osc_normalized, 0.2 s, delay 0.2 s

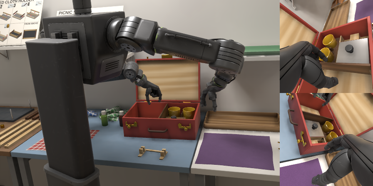R 459 -286 983, 0 0 -100, 47 88 0, 66, tips 13 0 104, 20 79 105, 5 78 106, -8 34 55, -18 33 50. L 457 12 965, -2 -6 -100, -87 48 -2, 28, tips 13 -12 104, 13 -67 105, 5 -36 62, -8 -34 55, -18 -33 50. Base. Camera -725 -876 1468, 74 61 -29, 61 -78 -8

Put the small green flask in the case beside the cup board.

[0.000, 0.000, 0.000, 0.000, 0.000, 0.000, -0.64, 0.000, 0.000, 0.000, 0.000, 0.000, 0.000, 0.000, 0.000, 0.000, 0.000, 0.000, 0.000, 0.000, 0.000, 0.000, -0.065, 0.244, 0.008, -0.050, 0.017, 0.087, 0.29, 0.000, 0.000, 0.000, 0.000, 0.000, 0.000, 0.000, 0.000, 0.000, 0.000, 0.000, 0.000, 0.000, 0.000, 0.000, 0.000, 0.000, 0.000]
